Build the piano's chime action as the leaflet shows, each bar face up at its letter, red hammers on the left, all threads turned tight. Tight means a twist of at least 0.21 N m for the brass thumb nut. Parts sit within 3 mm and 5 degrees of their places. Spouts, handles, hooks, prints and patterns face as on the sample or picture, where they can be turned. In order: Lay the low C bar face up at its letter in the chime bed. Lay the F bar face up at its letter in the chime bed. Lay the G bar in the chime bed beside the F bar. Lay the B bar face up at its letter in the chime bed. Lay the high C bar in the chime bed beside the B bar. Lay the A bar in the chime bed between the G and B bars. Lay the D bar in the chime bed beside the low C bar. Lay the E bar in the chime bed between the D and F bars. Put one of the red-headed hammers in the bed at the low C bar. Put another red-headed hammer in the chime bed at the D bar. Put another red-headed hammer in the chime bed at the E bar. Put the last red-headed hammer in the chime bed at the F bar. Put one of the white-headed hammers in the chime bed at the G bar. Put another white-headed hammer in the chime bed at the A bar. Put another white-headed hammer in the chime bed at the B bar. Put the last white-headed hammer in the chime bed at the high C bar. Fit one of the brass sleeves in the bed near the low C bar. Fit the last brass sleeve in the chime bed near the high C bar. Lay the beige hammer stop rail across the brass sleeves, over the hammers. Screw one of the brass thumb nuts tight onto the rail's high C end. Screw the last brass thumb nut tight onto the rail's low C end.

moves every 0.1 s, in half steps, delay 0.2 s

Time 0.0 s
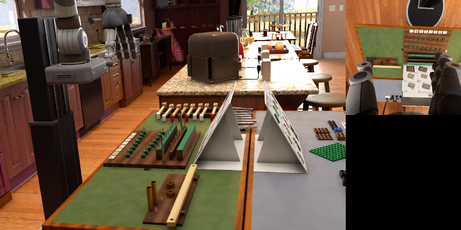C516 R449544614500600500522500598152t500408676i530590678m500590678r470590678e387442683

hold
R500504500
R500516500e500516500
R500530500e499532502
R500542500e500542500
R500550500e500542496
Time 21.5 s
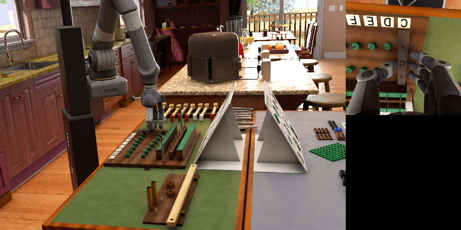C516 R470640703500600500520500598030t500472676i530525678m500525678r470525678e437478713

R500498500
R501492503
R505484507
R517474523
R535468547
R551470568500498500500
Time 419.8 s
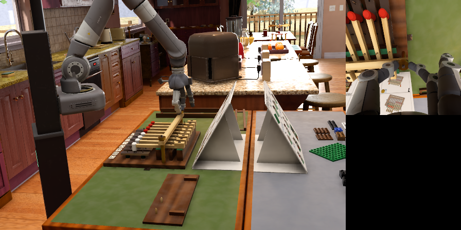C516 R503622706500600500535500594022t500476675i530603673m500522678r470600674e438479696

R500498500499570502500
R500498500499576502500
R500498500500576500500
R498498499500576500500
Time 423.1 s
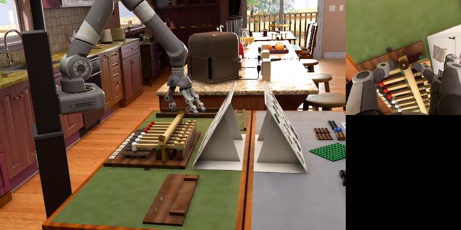C516 R503622706500600500582500443056t500460675i530614666m500539678r470611668e435481712

hold
Ri500505496r500505496
R500498500i500505496r500502498
R500496500i500505496r500501499
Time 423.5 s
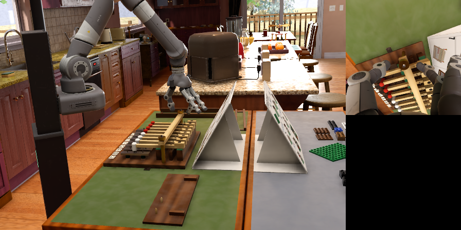C516 R503622706500600500582500443069t500453675i530619662m500545678r470623659e435481712

R501488498r500502498
R501474498r500503497
R498450499
R494432499500496500500i500501499
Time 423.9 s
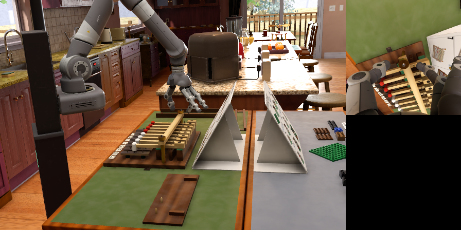C516 R503619706500600500582500443069t500453675i530624658m500545678r470622659e434479711

R481430501499486502500r500504496
R468438500499474502500
R462456499499468502500
R457472499499466502500
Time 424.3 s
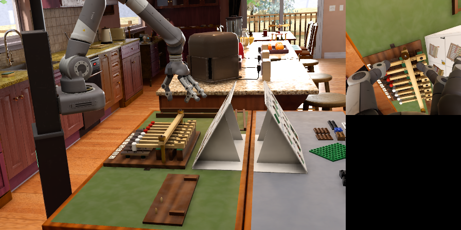C516 R500606706500600500586500449069t500453675i530625657m500545678r470622659e426474707

R456480500499466502500
R455482502502464501500
R454482500502464501500
R455484498499466502500
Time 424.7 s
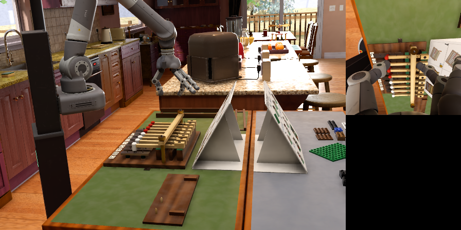C516 R491599706500600500596500473069t500453675i530625657m500545678r470622659e415469700

R458484501499466502500
R460484502499470502500
R470488499500478500500
R482494499500486500500
